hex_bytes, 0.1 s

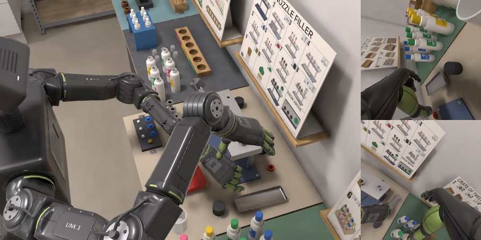R 113 757 584, 0 100 0, 96 0 27, 96, tips 15 -12 123, 21 106 124, 4 106 125, -13 107 122, -28 104 102. L 115 1038 688, 57 77 29, -46 1 89, 47, tips 15 -4 125, 15 -90 126, 6 -44 75, -10 -40 66, -22 -39 60. Base. Camera 1151, -4 74 67, 100 5 0

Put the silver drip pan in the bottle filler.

80080080080080080000080080080080080080080080080080080080080080080085576190D87D795892827800800800800800800800800800800800800800800800800800800
